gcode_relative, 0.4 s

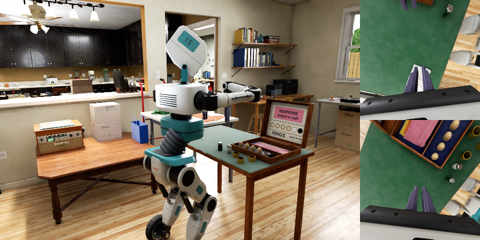R 455 -46 182, 0 0 -100, -97 -23 0, 13. L 412 139 182, 0 0 -100, -98 -22 0, 13. Base. Camera -968 -1148 578, 64 74 -21, 75 -66 -2

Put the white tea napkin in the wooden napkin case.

M100 (base) 0.0 0.0 12.8
